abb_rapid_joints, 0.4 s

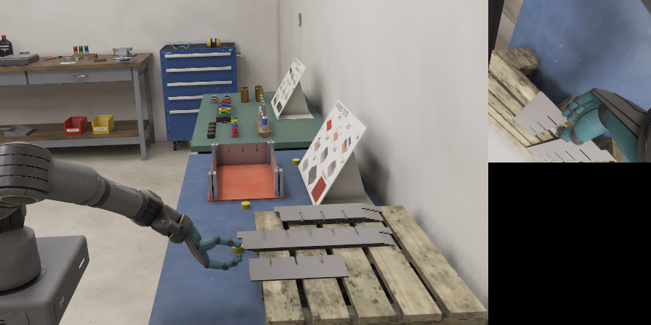R joints 60 58 72 133 -142 51 -73, 538 25 911, 100 -2 0, 0 0 -100, 18, tips 13 24 104, 20 54 105, 5 55 105. Torso joints 532. Base. Camera 531 -953 1444, 3 95 -32, 100 -4 -3
MoveAbsJ [59.8,58.2,71.7,132.5,-142.2,51.4,-73.2], vmax, fine, tool0;
g_MoveTo 18.0;
Set_thumb [12.6,23.7,104.3];
Set_index [19.6,54.2,105.1];
Set_middle [5.2,54.6,105.1];
Set_torso [532.1];
Set_base [0.0,0.0,0.0];

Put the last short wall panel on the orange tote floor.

MoveAbsJ [54.7,64.2,66.0,126.2,-147.3,51.4,-73.3], vmax, fine, tool0;
Set_thumb [12.6,23.4,104.0];
